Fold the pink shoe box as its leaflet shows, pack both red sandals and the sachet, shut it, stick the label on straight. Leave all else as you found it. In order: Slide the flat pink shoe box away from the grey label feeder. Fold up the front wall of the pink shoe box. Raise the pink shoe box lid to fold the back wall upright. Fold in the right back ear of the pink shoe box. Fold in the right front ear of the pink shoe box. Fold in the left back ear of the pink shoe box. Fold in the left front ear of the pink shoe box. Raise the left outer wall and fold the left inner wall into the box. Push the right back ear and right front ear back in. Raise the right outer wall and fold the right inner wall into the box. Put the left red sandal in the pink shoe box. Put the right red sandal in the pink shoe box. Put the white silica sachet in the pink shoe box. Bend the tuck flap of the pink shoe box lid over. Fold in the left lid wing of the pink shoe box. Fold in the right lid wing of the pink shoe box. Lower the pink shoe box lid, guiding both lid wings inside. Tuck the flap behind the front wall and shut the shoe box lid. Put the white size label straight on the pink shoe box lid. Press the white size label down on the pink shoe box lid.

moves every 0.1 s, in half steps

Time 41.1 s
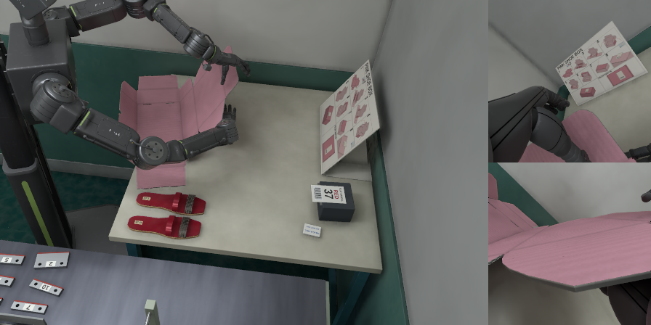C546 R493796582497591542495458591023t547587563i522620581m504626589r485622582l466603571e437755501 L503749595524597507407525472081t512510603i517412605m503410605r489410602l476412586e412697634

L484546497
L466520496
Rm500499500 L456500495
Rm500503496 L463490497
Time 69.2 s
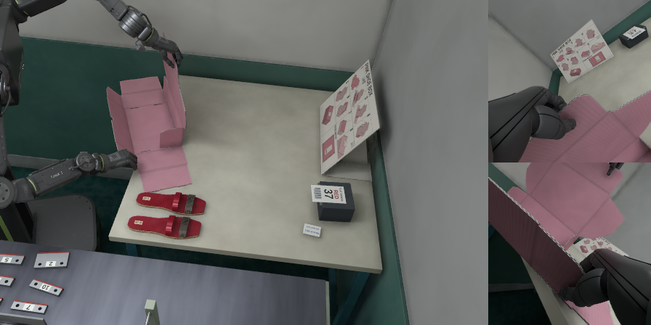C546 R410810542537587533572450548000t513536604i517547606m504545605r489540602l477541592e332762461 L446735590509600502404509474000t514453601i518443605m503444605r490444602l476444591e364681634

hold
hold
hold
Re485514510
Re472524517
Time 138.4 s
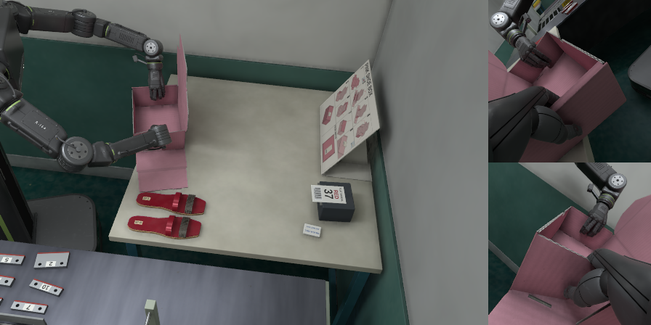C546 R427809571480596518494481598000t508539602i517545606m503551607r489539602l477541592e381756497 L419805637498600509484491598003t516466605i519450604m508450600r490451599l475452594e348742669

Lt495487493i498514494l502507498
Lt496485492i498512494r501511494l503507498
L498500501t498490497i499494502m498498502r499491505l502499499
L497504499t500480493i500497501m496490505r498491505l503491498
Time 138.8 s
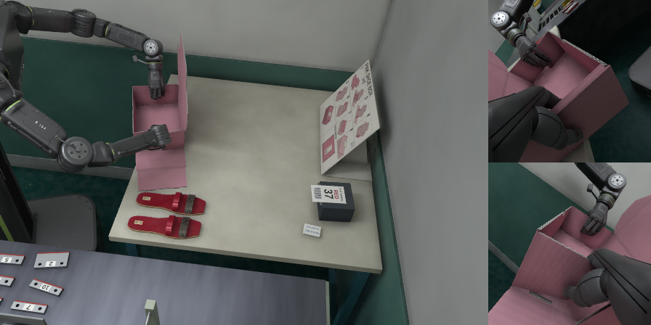C546 R427809571480596518495481598000t509539602i517545606m503550607r489539602l477541592e381756497 L419805637498600509484491598005t515471605i517453603m507454600r491454598l475455593e348742669

L499508498t501472489i500503500m497493505r498494503
L499512496499498498500i500510497m498500501r499501500l501497499
L498514494t501480491i499513496m500506498l499502499
L498518494t500481491i499513495m500506497l500501500
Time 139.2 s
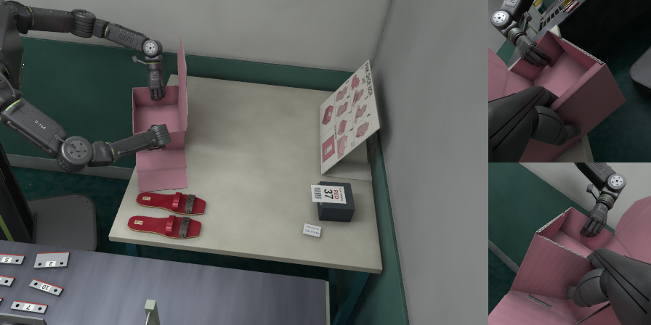C546 R427809571480596517494481598000t508539602i517545606m503550607r489539602l477541592e381756498 L419805637499600509483491598004t515465604i518448605m504447604r489448602l476448592e348742669

L498520494
Rt513537473m501482491 Lt501479490
Lt501477489i500509497m500500501
R500500500
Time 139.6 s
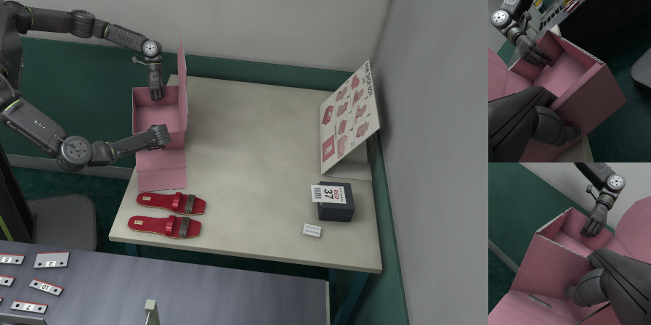C546 R427809571480596517494481598000t509539603i518545606m505550607r489539602l477541592e382756498 L419806637499600509482491598004t514466604i517450604m503449603r489449601l477448592e348742669

L499518496
hold
hold
hold
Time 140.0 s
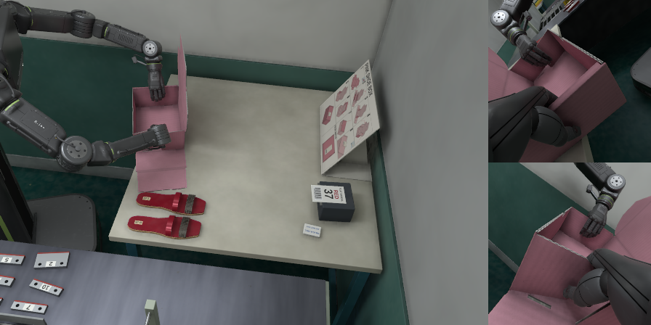C546 R427809571480597517494481598000t509539603i518545606m506550607r489539602l477541592e382756498 L419806637499600509482491598004t514466604i517450604m504448604r489449601l477448592e348743669

L499522496
L499526496t501479491i500508498
L499530496t501480491i500507498
Rt512537472 L497534497m500499500
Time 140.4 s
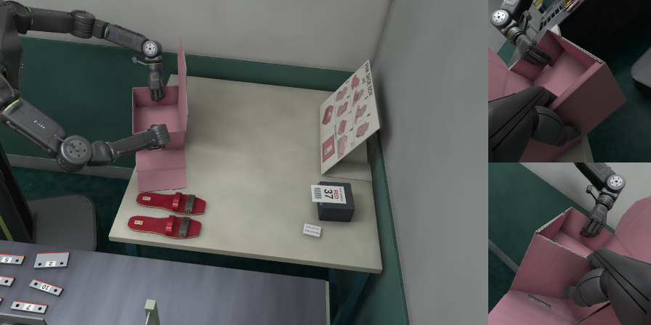C546 R426809571480597517494481598000t509539603i518545606m506550607r489539602l477541592e382756498 L419806637499600508482492598005t515466604i518449604m504448604r489449601l477448592e348743668

L497538497t500481492
L497542497i499506498
Lt500482492
hold
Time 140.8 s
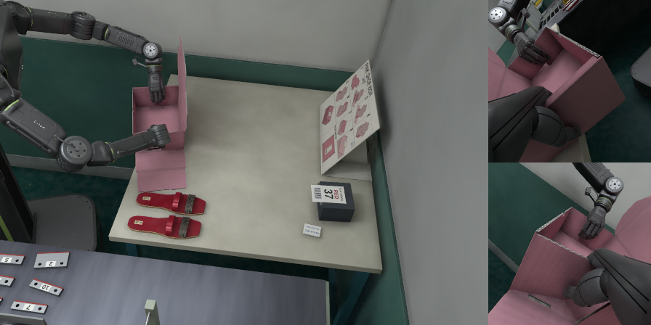C546 R426809571480597517494481598000t509539603i518545606m506550607r489539602l477541592e382756498 L419808637499600508482492598005t514466604i517450604m504447604r489449601l477448592e348744667

L497526497501500502500t501482493
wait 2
Rt513537471
Lt502478490i500508498m500501500
L499516498t504466480i500515495m500505498r501503499
L501510497t506460472i500519492m500507497r501504499l500501500
R491500499500504504500 L502504495501504502500i499519491m500507497
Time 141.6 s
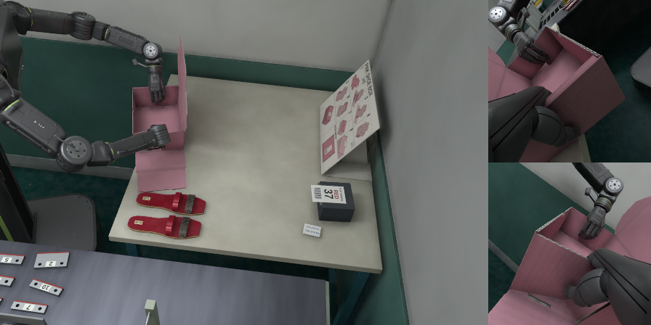C546 R427809571481597517494481598000t509539603i518545606m506550607r489539602l477541592e382756498 L419808637499600508482491598004t514465604i516450604m503448603r490449601l477449592e348744667

R480500499500510504500 L507502495500510500500t506460472
R464500496500516506500 L509502495500516500500i502520491l501500500
R451500495502522506500 L509502495500522500500t506461472
R441500497502526506500 L507504495500526500500
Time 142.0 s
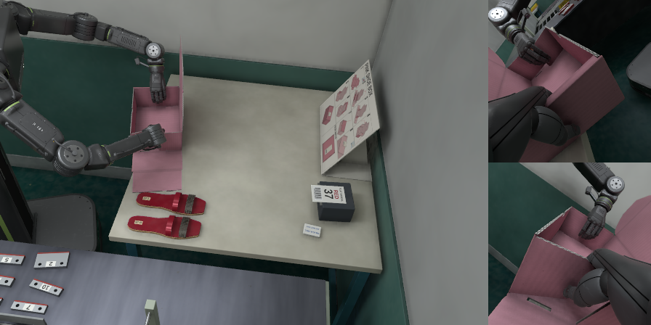C546 R423809571481597518502482598000t509539602i518545606m506550607r489539602l477541592e379757492 L420808637499600508489492599003t514464604i518449604m503448604r490448602l477448592e350743665

R439500497501526504500 L505504496500528500500
R454500498501520504500t514537471i498476486m499481490 L503504497
Li499521490r500506498l500502499
R487500500
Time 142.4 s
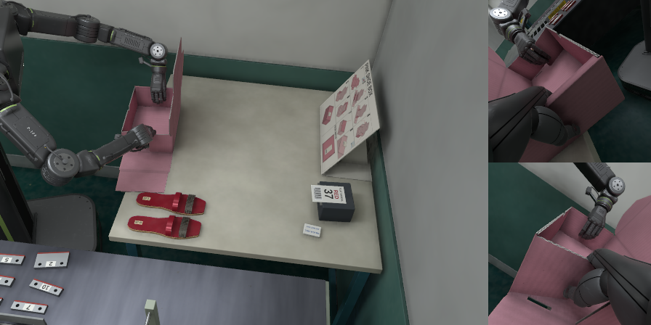C546 R416809570484597520513482597000t508539603i518544606m502551607r489539602l477541592e374758484 L421808637500600508501492600003t514464604i518449604m503448604r490448602l477448592e354743661

Rm502483492
R496500501
hold
Rt512531481i499482491m503487494
R497500499t504512496i500494498m502496499 L497506499
Rt500499500i500501500m500501500r500501500l500501500 L497508499
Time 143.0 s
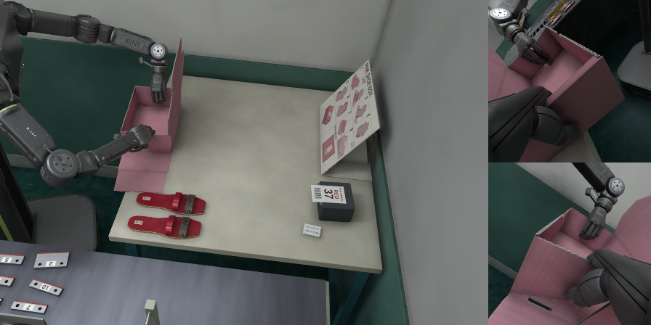C546 R415809571483596521514481597000t507538603i517544606m500551607r489539602l477541592e373758484 L421808637500600508502492600003t514464604i517449604m503448604r489448602l477448591e354743660

R499498496r500502500l500502500 L497510499
Rt501499499i500502499m499502499r500503500l500503500
R499498496t502499500i500502500m499502500r500503500l500503500 L497512499502500499500
R499494496501502502500t503494500i500506500m500505499r500507500l500507500 L497514499
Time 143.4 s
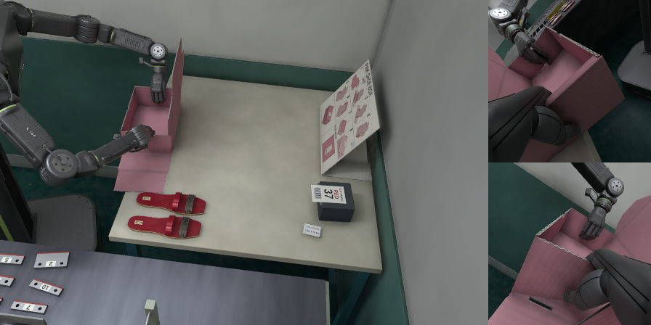C546 R415809570482596521514481597002t506535603i517547605m500553607r489542602l477544592e373758484 L421808637500600508502492600003t514464604i517449604m503448604r489448602l477449591e354743660

R498482494500512500500t505486501i500510500m502507499r500514500l500515500
R497466493500522500500t504482501i500514500m503510498r499522501l500515500 L497514499500500500500
R495456491502528499500t503481501i500516500m502513499r500522499l498518500e493472458
R494452489502530499500t502482501i500517500m502515500r501521498l500519499e490470457
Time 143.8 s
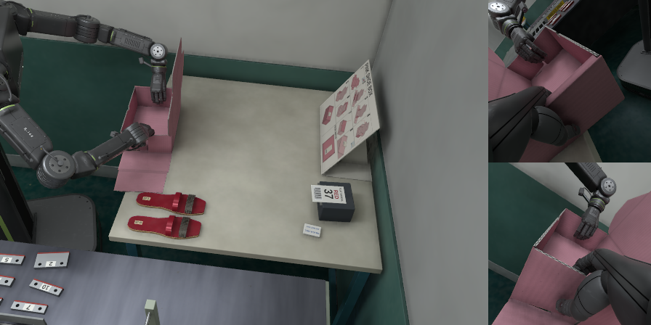C546 R415805569484596522523481596033t511517604i517562606m502564605r489563603l476561592e372756480 L421808636500600508502492600003t514464604i517449604m503448604r489448602l477449591e354743660

R496456489501532497500t501482500i500517500m501516500r501518499l500516498
R498460488500534496500t501482500i500517500m501516500r501513500l501514496
R499466485501538491500t501483498i500517498m500517498r500515500l500513495
R501468485504540488500t500488498i500512498m500511499r500512500l500512494
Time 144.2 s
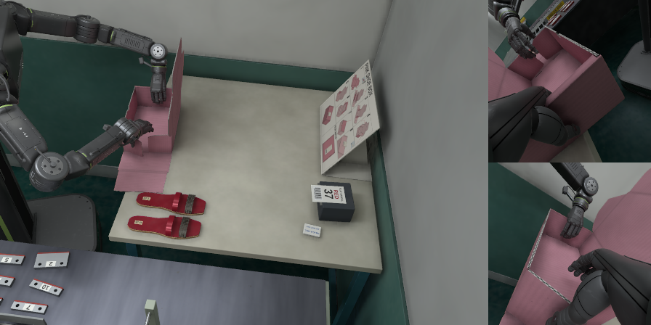C546 R414798567491596525539480590077t513495604i518584605m503585605r490584602l477582589e370751474 L421808636500600508502492600003t514464604i517449604m503448604r489448602l477449591e354743660

R502472482504542483500t500493498m500506499l500507496
R504474483504544483500
R504476483504544482500
R504476483504542482500
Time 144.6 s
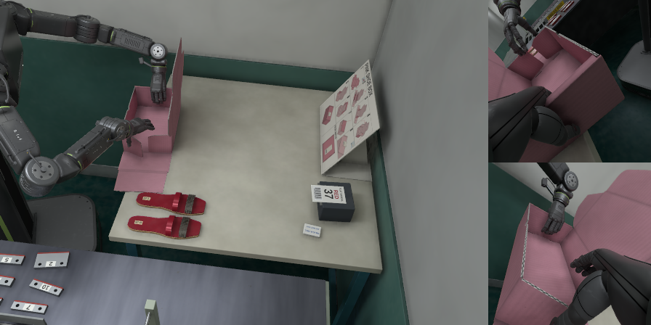C546 R415794564505596527557475578080t512488602i518591604m503591605r490592602l477587586e365752469 L421808636500600508502492600003t514464604i517449604m503448604r489448602l477449591e354743660

R504478483504542482500
R505478485504542482500
R507480485504542482500
R507480485504542482500
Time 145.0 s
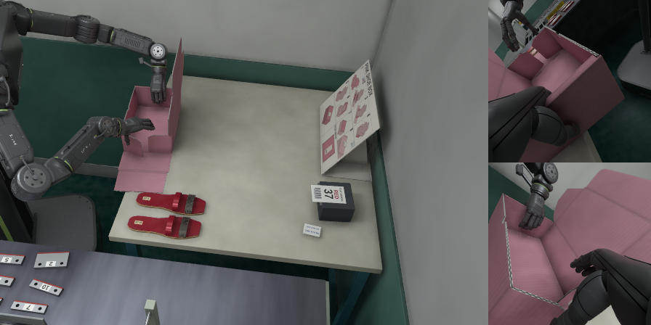C546 R417791562521594526570467563080t512488602i518591604m503591604r490592602l477587586e358757468 L421808636500600508502492600003t514464604i517449604m503448604r489448602l477449591e354743660

R507480485504542482500
R507480485502542482500
R504484488501530487500
hold
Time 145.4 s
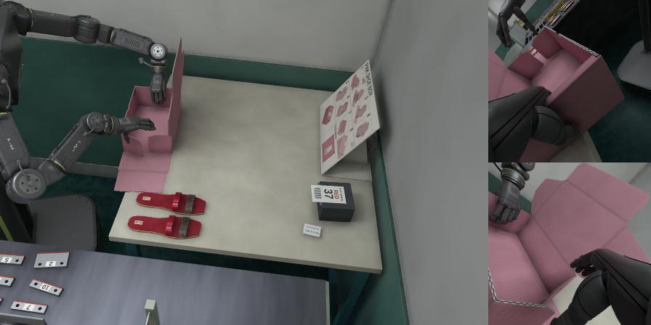C546 R418787559535591522578459547080t512487602i518591604m503591604r490592602l477587586e352765471 L421808636501600508502492600003t514464604i517449604m503448604r489448602l477449591e354743660

hold
R502500499499502498500
hold
hold
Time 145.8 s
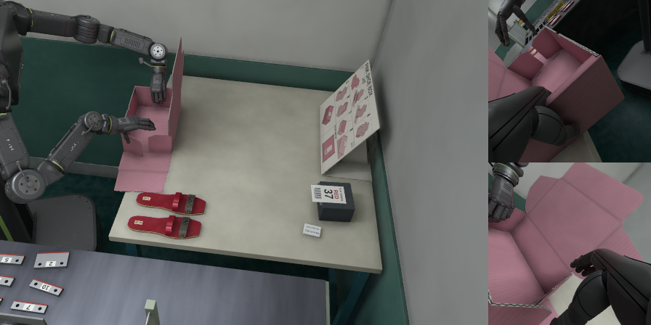C546 R418787559537591521579458544080t512487602i518591604m503591604r490592602l477588586e351766472 L421808636501600508502492600003t514464604i517449604m503448604r489448602l477449591e354743660

R504518483497510503500t500498499i500503499m500503499r500503498l499505497e499500498
R510536470497518508500t500492496i500508495m500508495r500508495l500506496
R515554466495520508500t500488493i500514491m500512492r500512492l499512489
R516562475497516508500t498485490i500516488m500516488r500516488l498513487
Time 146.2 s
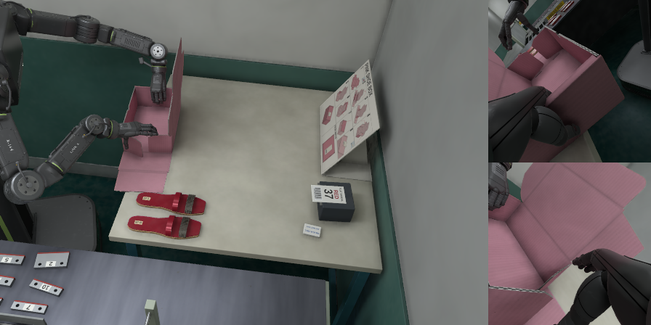C546 R420792555535592516584461539080t512478597i517600599m503601598r490602595l476597579e350766471 L421808636501600508502492600003t514464604i517449604m503448604r489448602l477449591e354743660

R514564492498510505500t500489490i500513489
R511562511498508505500
R504554533498506505500t501496496
R500544551497508508500l499503496
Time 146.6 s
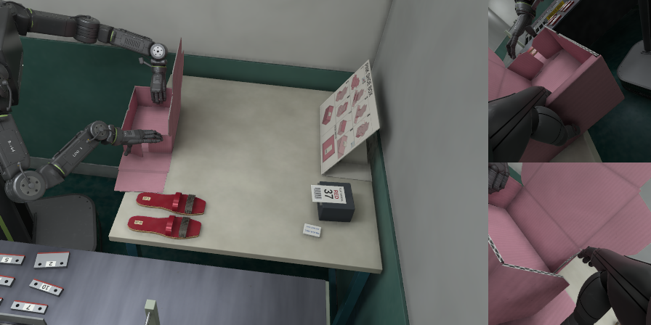C546 R421802556533593514586464535080t513469589i517610589m503610591r490611588l475603573e348771476 L421808636501600508502492600003t514464604i517449604m503448604r489448602l477449591e354743660

R502534563497512508500
R506526568497516508500
R516518571497522508500i500494505
R522514571497526508500i501490508
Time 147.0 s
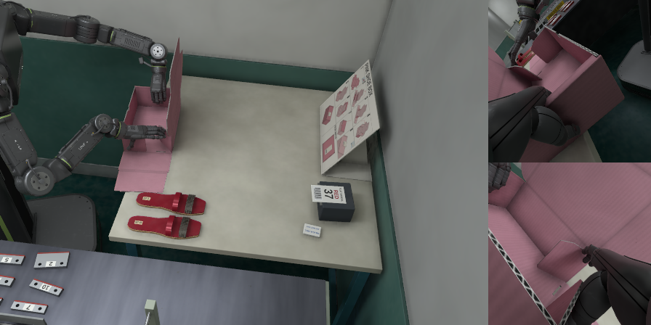C546 R423805566532594510590466527080t513469589i515619582m503610591r490611588l475604571e350778488 L421808636501600508502492600003t514464604i517449604m503448604r489448602l477449591e354743660

R527508571497528508500i502487511
R527506567497526510500i503485513
R519504551497518510500i504483514
R508506533t500500499i504481514
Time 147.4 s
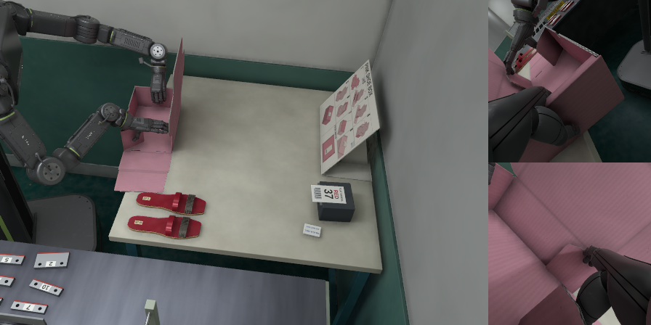C546 R426804575531595506594468515080t511469589i513617583m502610591r490611588l474604571e352782504 L421808636501600508502492600003t514464604i517449604m503448604r489448602l477449591e354743660

R489508528497502510500i505480514e512500525
R472510534496496512500t502500499i506479514
R457510540495494515500t503500500i507478515
R452510542496492517500i507476515
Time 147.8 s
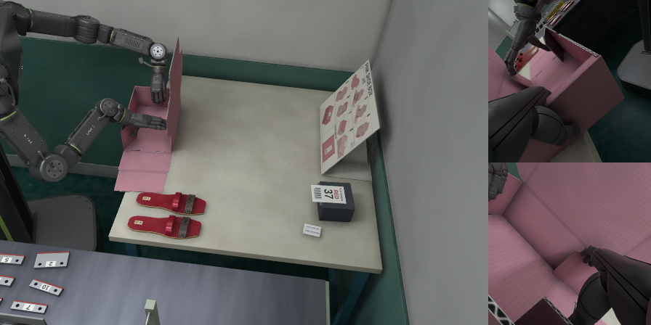C546 R423804580529595505594470516080t511470589i518613587m503610591r490611588l474605570e353782507 L421808636501600508502492600003t514464604i517449604m503448604r489448602l477449591e354743660

R463510531t503499500i506476514
Rt503499499i503479511
Rt503498499i500502500
R497500499499498503500t503497498i497515493
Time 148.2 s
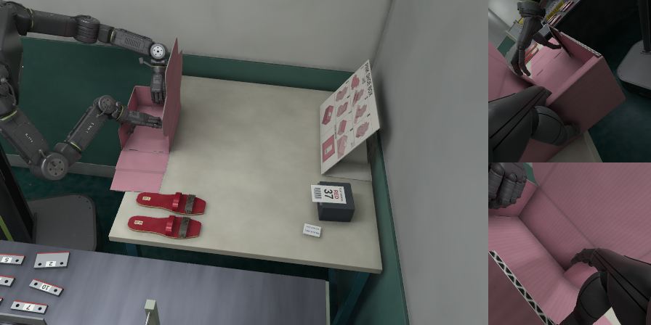C546 R419805583524597505595475518080t512470590i521598597m503610591r490611588l474605570e352783510 L421808636501600508502492600003t514465604i517449604m503448604r489448602l477448591e354743660

R507500472500498496500t503497498i496515492m501501500
R514502441501496491500i498509494
R519502414504492488500i499504497
R516500400504488488500t499498498
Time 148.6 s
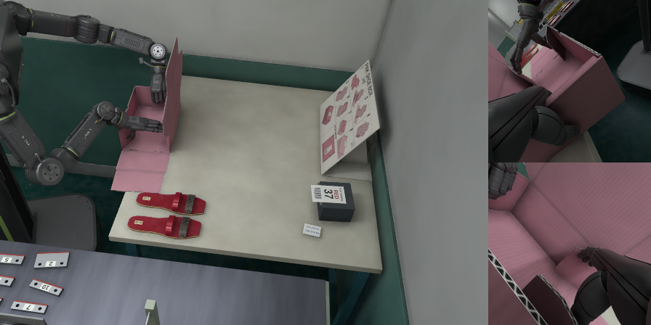C546 R421805575528596506593471520080t515469589i518609590m504611591r490611588l474605570e351782503 L421808636501600508503492600003t514464604i517449604m503448604r489448602l477448591e354743660

R502494392503480490500t498498498e484460372
R486490390500476496500e482444361
R464498394499474498500t499500500i500501499e475434360
R444508402497474503500e464430370
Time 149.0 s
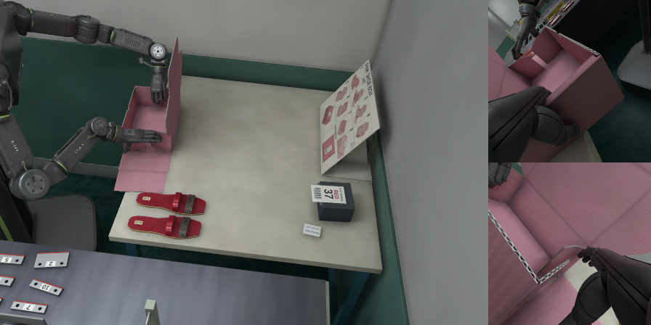C546 R419805558530595511589468532080t513468589i518610590m504611591r490611588l474605570e348775482 L421808636500600508502492600003t514464604i517449604m503448604r489448602l477449591e354743660

R421524410496474506500e451430382
R404534416495476508500e443428393
R395544420495478508500i500499500e440424403
R391546421495478508500
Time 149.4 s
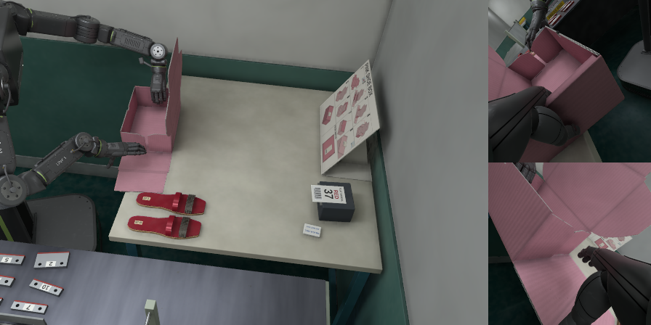C546 R404810544526596512585472544080t513468589i518610589m504611591r490611588l474605570e340764464 L421808636501600508502492600003t514464604i517449604m503448604r489448602l477449591e354743660

R389548422495478508500
R389548422495478508500
R389548422493478509500
R393544427495480508500
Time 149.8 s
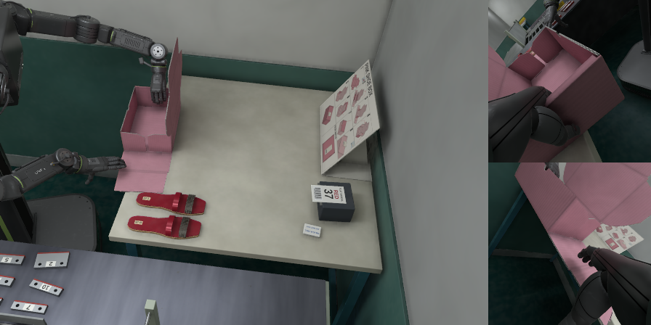C546 R387817532521597512581476554080t513468589i518610589m504611591r490611588l474605570e331751453 L421808636500600508502492600003t514464604i517449604m503448604r489448602l477449591e354743660

R420532447494486507500
hold
R481508488499496503500
hold
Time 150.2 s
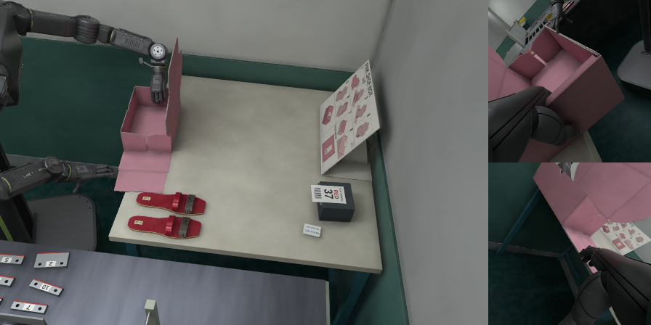C546 R379820526518598511578479559080t513468589i518610589m504611591r490611588l474605570e326744449 L421808636501600508502492600003t514464604i517449604m503448604r489448602l477449591e354743660

L498514501
hold
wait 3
R503500501
R504500500
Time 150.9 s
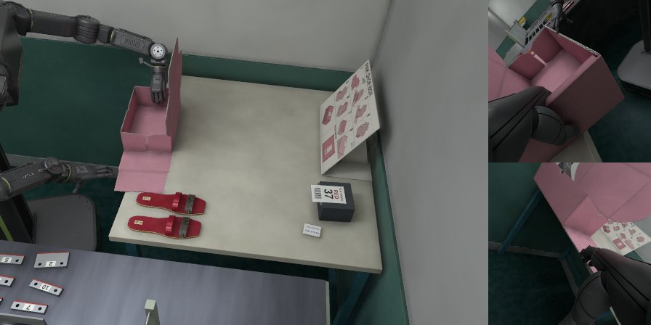C546 R379820526517598512578479559080t513468589i518610589m504611591r490611588l474605570e326744449 L421808636501600508502492600003t514464604i517449604m503448604r489448602l477449591e354743660

hold
hold
hold
hold
R500516506500506500500
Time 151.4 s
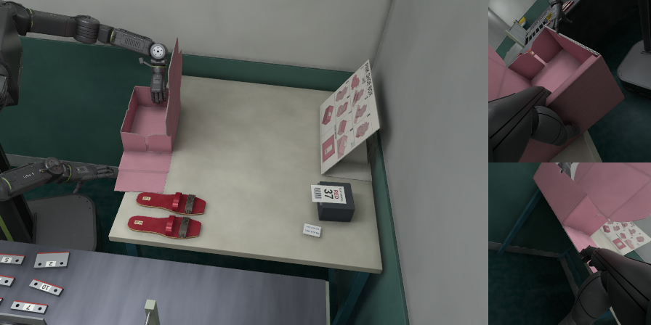C546 R379821526517598512578479559080t513468589i518610589m504611591r490611588l474605570e327744449 L421808636501600508502492600003t514464604i517449604m503448604r489448602l477449591e354743660

R499530513500512500500
R498544518500518500500e471560530
R499548520498520501500
R499550520498520501500
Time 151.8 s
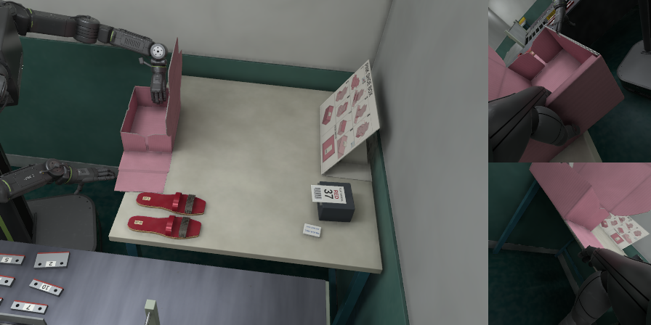C546 R379826528518598510583479552080t513468589i518610589m504611591r490611588l474605570e323751453 L421808636501600508502492600003t514464604i517449604m503448604r489448602l477449591e354743660

R503548520498518501500
R515540522500514500500
R532530522499510498500
R548522525
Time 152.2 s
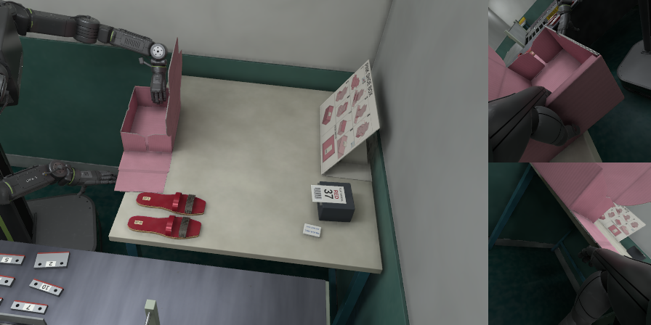C546 R381833531519598508587479545080t513468589i518610589m504611591r490611588l474605570e320760459 L421808636501600508502492600003t514464604i517449604m503448604r489448602l477449591e354743660

R557514526
R546504519
R528492511503500501500
R513466501508498505500
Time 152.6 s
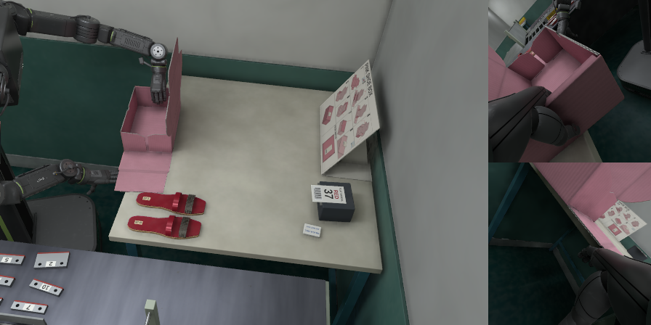C546 R388834534519598508587479544080t513468589i518610589m504611591r490611588l474605570e324764462 L421808636501600508502492600003t514464604i517449604m503448604r489448602l477449591e354743660

R509440495516496509500
R511414496524492512500m499500500
R513400500526490514500
R518394504524484512500m499500499
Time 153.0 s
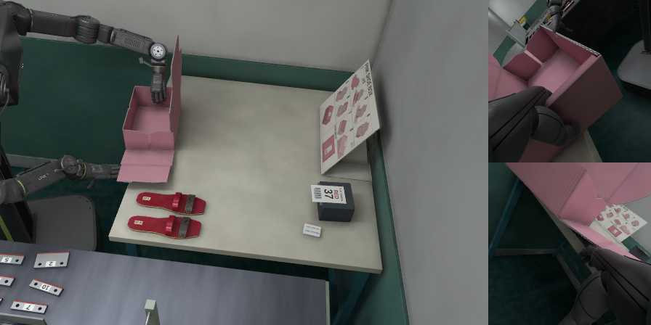C546 R390823534514597518587479545080t513468589i518610589m503611591r490611588l474605570e330755455 L421808637501600508502492600003t514464604i517449604m503448603r489449601l477450591e354743660

R522394507519480510500
R529398508510474505500
R533404509503470501500
R537414512497466497500m501501499
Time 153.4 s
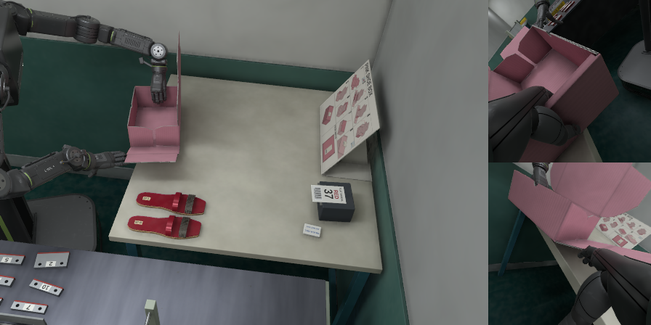C546 R393807535507596527582480554080t513468589i518610589m502609591r490611588l474605570e341740450 L422808637501600508502492600003t515464604i517448604m503449603r489451601l477450591e354743660

R540424515494462496500m502502498
R541432519493456494500
R543440524491452493500m502503498
R543446529490450491500
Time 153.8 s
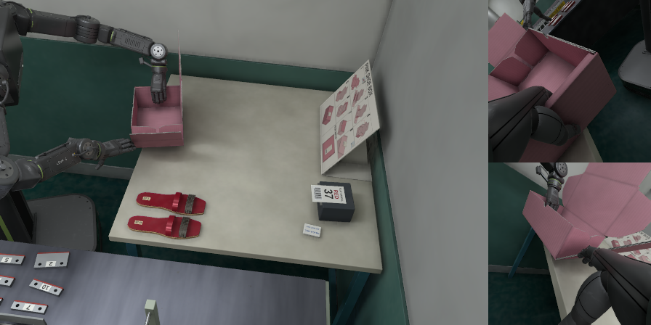C546 R400797538503597524567480571080t513468589i518610589m503609591r490611588l474605570e349731450 L422808636501600507502493600003t515464604i517448604m503449603r490451601l477450591e354743660

R543450535490450491500m501504498
R542454538490452491500i500501500m501503499
R542458542492454490500i500502499
R543460546491454488500i500503498
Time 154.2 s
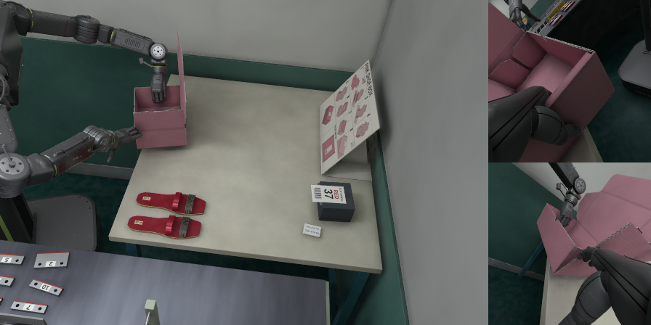C546 R406790543502598519546482587080t513468589i518608591m504612590r490611588l474605570e357733454 L422808636501600508502492600003t516464604i517448604m503449603r490452601l477450591e354743660

R541464547491456488500i500503498m499499501
R530472536493468492500
hold
hold
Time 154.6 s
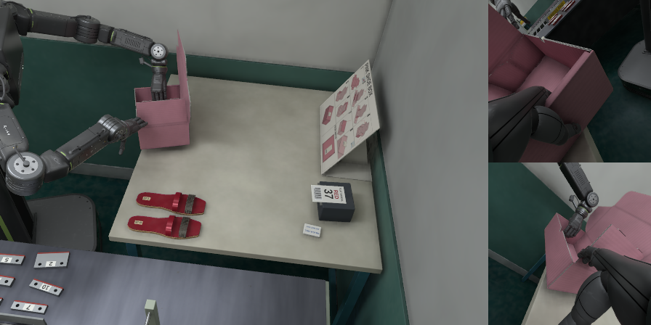C546 R412785548504599515527484595080t513468589i518610590m503609592r490611588l474605570e363737459 L422808636501600508502492600002t516463603i517447604m503449603r490452601l477450591e354743660

R502498506499498498500
Ri499501499m501503498
Ri498501499
R501500502500498500500m502504498
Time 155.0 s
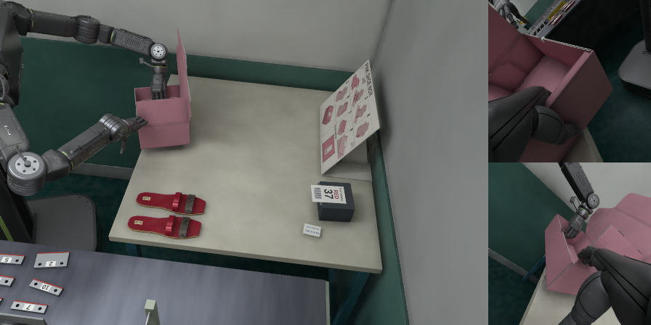C546 R412785548504599516526484595080t513468589i518610590m502608592r490611588l474605570e364737459 L422808636501600508501492600002t516463603i517447604m503449603r490452601l477450591e354743660

R509494501500486500500i498502499m502505498
R517488500500470500500m502506497
R526482501500458500500
R528480500501452502500m503506497 Lt502463472
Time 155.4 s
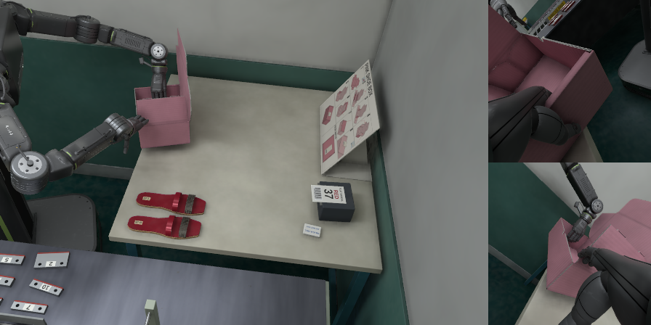C546 R414783548502599516514484598080t513468589i518611589m502609592r490611588l474605570e366738461 L422808636501600507501493600003t516463603i517447604m503449603r490452601l477450591e354743660

R530478501503450501500
R532480501503450501500
R532486501502456499500i498500499
R533498503502466499500m501505497e540508545
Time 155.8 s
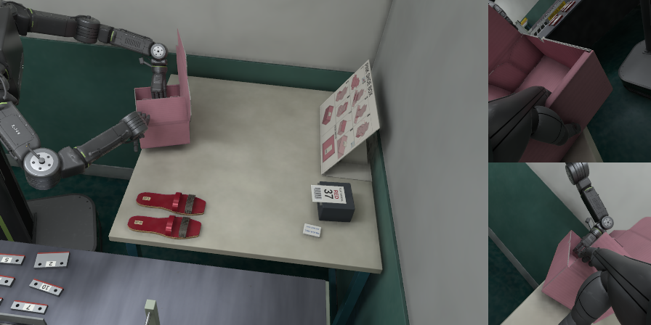C546 R419780548497598517488483598080t513468589i517611589m505611591r490611588l474605570e372741468 L422808636501600507502493600002t516463603i517447604m503449603r490452601l477450591e354743660

R536516504500478500500m500504497
R540532504i501500501
R543542505m499503499 Lt502464473i500524489r500502500
R541544506i501499501m498502499
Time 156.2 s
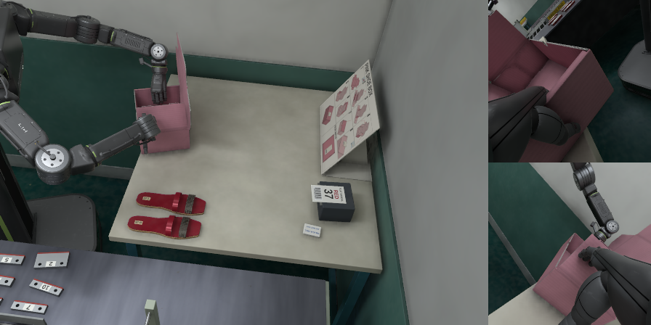C546 R425783548496598518478482596080t513468589i517611589m506613589r490611588l474605570e377743474 L422808636501600508502492600002t516462603i517446604m503449603r490452601l477450591e354743660

R529534504
Rm497500500 Lt501465475i501525489m501507497
R505512502
Rm497499501
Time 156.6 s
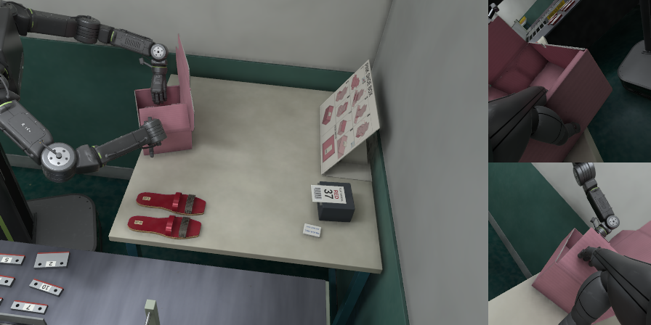C546 R429787549496598518478481596080t513468589i517610590m504613589r490611588l474605570e378744478 L422808636500600508502492600002t516462603i516446604m503449603r489452601l477450591e354743660

R499506503m498498502 Lr501501500
hold
Rt500503503i500497503m500496504r500497502l501497504
R498500507500502500500t500508507i500491507m500491508r500492507l502493508
